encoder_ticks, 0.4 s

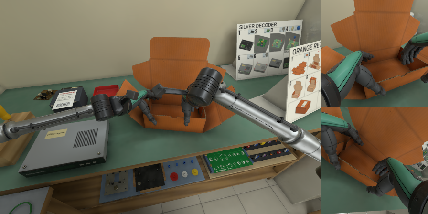R joints 66 29 -62 113 32 -95 63, 508 -33 90, 0 0 -100, 100 4 0, 51, tips 15 9 124, 21 76 125, 4 73 125, -13 74 122, -28 79 110. L joints 68 60 -77 115 34 -28 87, 548 79 71, 16 -64 -75, -98 0 -21, 96, tips 15 17 121, 21 -107 124, 4 -109 124, -13 -110 120, -29 -113 96. Torso joints 220. Base. Head 7 34. Camera 154 11 455, 72 10 -68, 12 -99 -2
2804,2383,1343,3339,2417,967,2766,51,15,9,124,21,76,125,4,73,125,-13,74,122,-28,79,110,2822,2734,1169,3352,2440,1732,3037,96,15,17,121,21,-107,124,4,-109,124,-13,-110,120,-29,-113,96,220,0,0,2048,2126,2440

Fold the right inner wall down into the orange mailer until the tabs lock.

2778,2569,1454,3447,2503,1170,2577,72,15,3,124,20,89,125,4,89,125,-13,90,122,-27,89,109,2824,2730,1163,3342,2452,1734,3033,96,15,14,122,21,-109,123,4,-110,124,-16,-105,122,-29,-116,92,220,0,0,2048,2125,2440
